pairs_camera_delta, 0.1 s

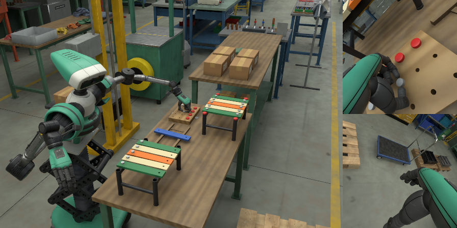R -418 261 1355, 2 87 49, 52 41 -75, 96, tips 15 -12 123, 21 106 124, 4 106 125, -13 107 122, -28 104 102. L 96 -12 2420, 2 88 48, -87 -22 45, 11, tips 17 -28 107, 17 -65 108, 7 -44 74, -10 -40 66, -22 -39 60. Base. Camera 1179, -2 -88 -48

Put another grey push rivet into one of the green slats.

R: position x=+0 y=+0 z=+0 | L: position x=+0 y=+2 z=+1 rotation rx=+0.0 ry=+0.0 rz=+0.1 grip=-5 thumb thumb_x=+1 thumb_y=-3 thumb_z=+0 index index_x=+0 index_y=+5 index_z=+0 middle middle_x=+0 middle_y=+0 middle_z=+0 ring ring_x=+0 ring_y=+0 ring_z=+0 little little_x=+1 little_y=+0 little_z=-1 | base forward=+0 left=+0 turn_left=+0.0
